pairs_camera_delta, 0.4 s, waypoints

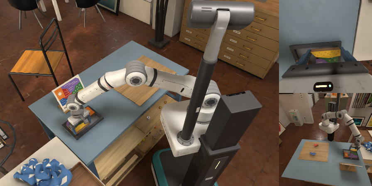R -340 200 1277, -1 68 74, -67 55 -51, 97. Base. Camera 1138, 0 -67 -74

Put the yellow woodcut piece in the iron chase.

position x=-1 y=+6 z=+11 grip=-10 | base forward=+0 left=+0 turn_left=+0.0
